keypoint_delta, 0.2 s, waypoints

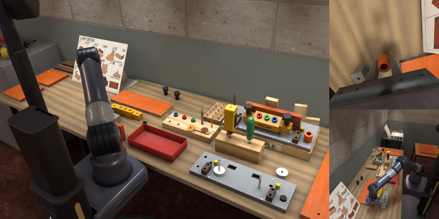R -441 859 1477, 0 100 1, 57 -1 82, 31. Base. Camera 899, -5 55 84, 100 9 0

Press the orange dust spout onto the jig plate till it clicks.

R520450491506500506494500490 B500500500
